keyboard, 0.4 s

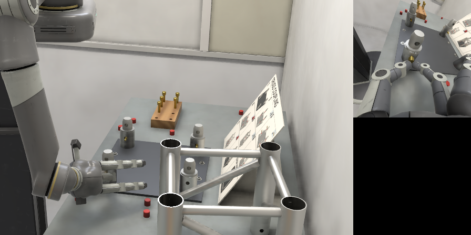R -183 722 1173, 29 48 82, 95 -26 -19, 0, tips 0 -14 175, 30 125 157, 0 9 177, -30 123 158. Base. Camera 775, 2 41 91, 100 -4 0

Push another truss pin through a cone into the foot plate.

> d1 w4 z4
